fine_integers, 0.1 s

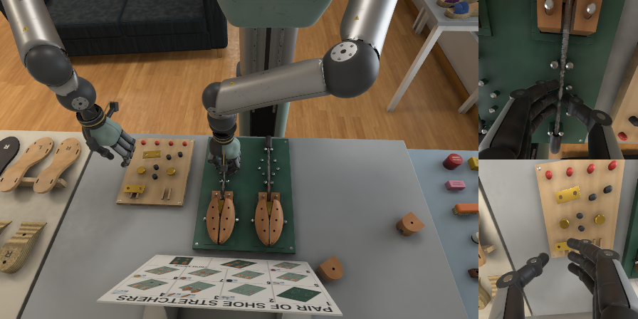R 375 -431 135, 0 0 -100, 4 100 0, 29, tips 0 -24 145, 23 22 147, 0 23 146, -23 22 146. L 326 -129 24, 1 -2 -100, 0 -100 2, 6, tips 0 15 145, 23 -8 146, 0 -9 147, -23 -9 147. Base. Camera 814 -42 775, -57 -5 -82, -5 100 -2
37537,-43127,13533,668,31380,21,2941,0,-2412,14468,2303,2248,14675,0,2299,14627,-2303,2244,14644,32599,-12936,2396,31192,-29,83,581,0,1459,14527,2303,-767,14635,0,-892,14712,-2303,-910,14703,0,0,0

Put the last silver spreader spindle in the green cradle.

37511,-43132,13554,670,31377,18,2967,0,-2465,14439,2303,2230,14673,0,2311,14622,-2303,2256,14639,32543,-12898,2367,31188,-17,54,799,0,1556,14427,2303,-1111,14644,0,-1142,14712,-2303,-1209,14703,-4,1,4
